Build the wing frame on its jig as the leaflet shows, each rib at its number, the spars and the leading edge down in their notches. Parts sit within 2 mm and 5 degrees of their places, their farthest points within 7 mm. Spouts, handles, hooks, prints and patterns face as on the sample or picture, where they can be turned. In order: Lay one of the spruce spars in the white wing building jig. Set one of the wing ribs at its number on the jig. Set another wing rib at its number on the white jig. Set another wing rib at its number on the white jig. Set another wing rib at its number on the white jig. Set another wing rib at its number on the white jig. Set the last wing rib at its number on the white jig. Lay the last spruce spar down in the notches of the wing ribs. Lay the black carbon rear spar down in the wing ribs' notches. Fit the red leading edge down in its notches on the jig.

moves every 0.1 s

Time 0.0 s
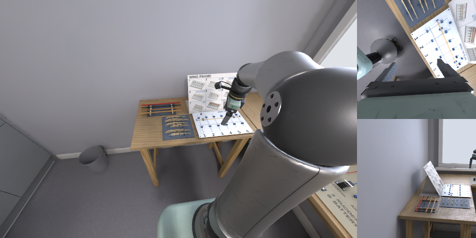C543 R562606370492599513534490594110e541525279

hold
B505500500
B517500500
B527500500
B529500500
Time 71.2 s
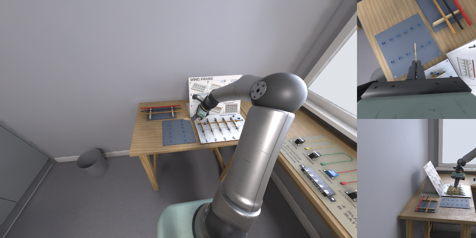C543 R529641399454587515531500595002e560541315

R553500510500518500500
R554500510500518500500
R554500510500518500500
R554500509500519500500
R554500509501519499500
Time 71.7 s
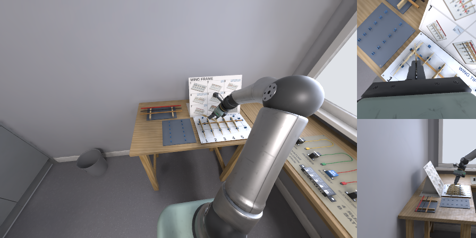C543 R559641404462587530562500578002e566541312

R555500510501518499500e514505498
R554501509500518500500
R555500509500518500500
R554499509500518500500
R554501509500519500500
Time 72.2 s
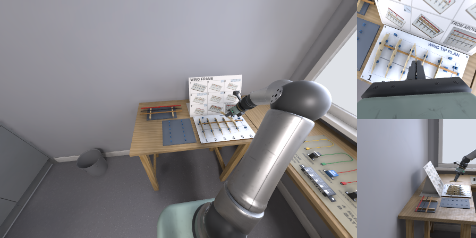C543 R589641409474587541585501553002e573544313

R554501509500519499500
R554501508500518499500
R551508508500518500500
R546515507500517500500e515516510
R535520505501514499500
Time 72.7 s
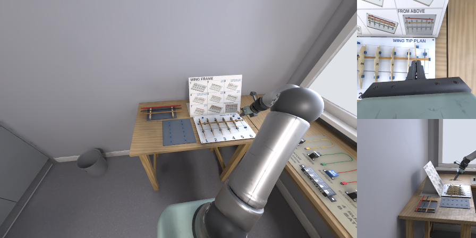C543 R616645414489587547598500521002e579551318

R524521503501511499500
R513516502500507500500
R505508501500503500500
R501502500
R500501500
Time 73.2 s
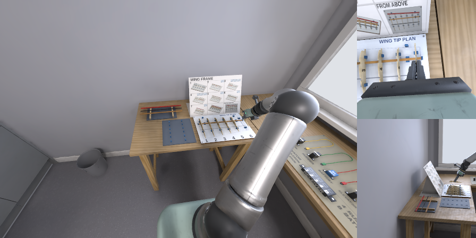C543 R622651415494587548599500513002e582555320

hold
hold
hold
R500502500
R500505500
R499510500
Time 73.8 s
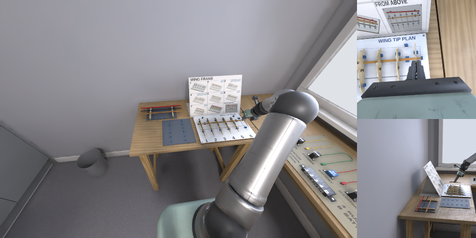C543 R622653415494587548599500513002e583555321

R499515501
R500515501
R500513500
R500511499
R500510500
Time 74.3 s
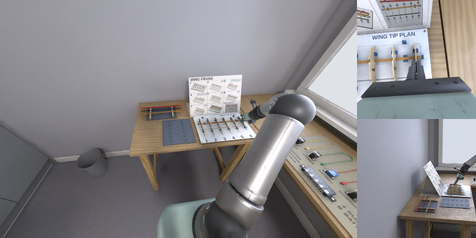C543 R621660415494587549599500513002e585559323

R500507500499500500500
R500506500
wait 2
R500503500
R500501500499500500522
R500500500
hold
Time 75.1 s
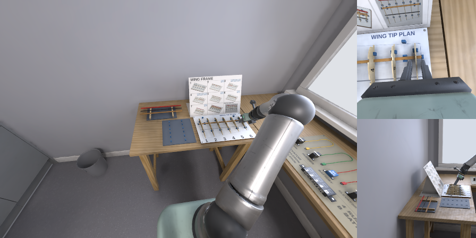C543 R621660415494587548599500513024e585559323

hold
hold
hold
R500497500
R500493500
R500486500
